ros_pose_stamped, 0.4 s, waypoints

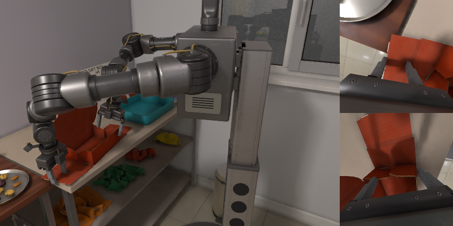R 513 -78 61, 26 2 -97, -96 10 -25, 108. L 578 254 18, -1 -11 -99, -11 -99 11, 51. Base. Camera -32 982 649, 20 -89 -40, -98 -22 -1
right_pose: {position: {x: 0.5132, y: -0.0781, z: 0.0605}, orientation: {x: -0.665, y: 0.736, z: -0.079, w: 0.103}}
right_gripper: {position: 0.1076}
left_pose: {position: {x: 0.5780, y: 0.2539, z: 0.0179}, orientation: {x: 0.997, y: -0.057, z: 0.000, w: 0.053}}
left_gripper: {position: 0.0512}
base: {forward: 0.0000, left: 0.0000, turn_left: 0.000}

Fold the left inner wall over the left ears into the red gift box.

right_pose: {position: {x: 0.5198, y: -0.0782, z: 0.0465}, orientation: {x: -0.664, y: 0.737, z: -0.071, w: 0.100}}
right_gripper: {position: 0.1060}
left_pose: {position: {x: 0.5805, y: 0.2447, z: 0.0432}, orientation: {x: 0.996, y: -0.058, z: -0.004, w: 0.062}}
left_gripper: {position: 0.0502}
